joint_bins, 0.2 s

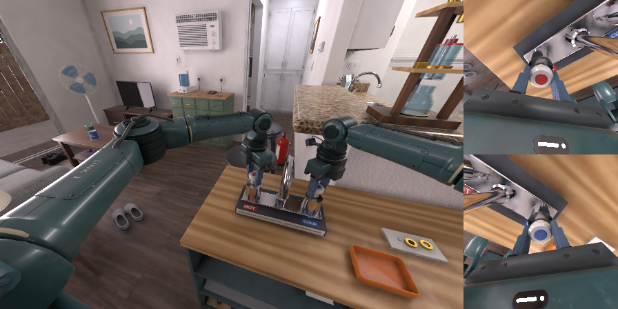R joints 95 20 -96 67 97 -88 2, 566 -107 129, 0 1 -100, 71 -71 0, 40. L joints 95 18 -95 66 96 -89 3, 565 96 130, 0 -1 -100, -71 -71 1, 40. Torso joints 322. Base. Camera 115 28 494, 81 27 -51, 32 -95 0

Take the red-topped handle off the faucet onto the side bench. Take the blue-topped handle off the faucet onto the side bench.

128 128 128 128 128 128 128 70 131 128 127 128 130 127 128 3 128 128 128 128
